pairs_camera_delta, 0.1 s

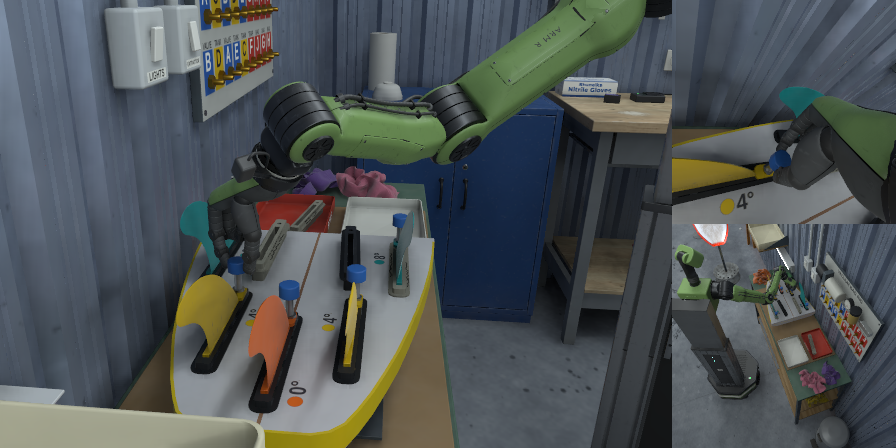R -128 48 773, -2 93 36, -73 -26 63, 9, tips 11 30 125, 20 64 126, 6 44 70, -10 42 62. Base. Camera 485, 1 -93 -36

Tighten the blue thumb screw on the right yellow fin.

position x=+0 y=+0 z=+0 rotation rx=+0.0 ry=+0.0 rz=+0.0 grip=-9 thumb thumb_x=+7 thumb_y=+11 thumb_z=-3 index index_x=-3 index_y=-11 index_z=-3 middle middle_x=+0 middle_y=+0 middle_z=-1 ring ring_x=+0 ring_y=+0 ring_z=+0 | base forward=+0 left=+0 turn_left=+0.0
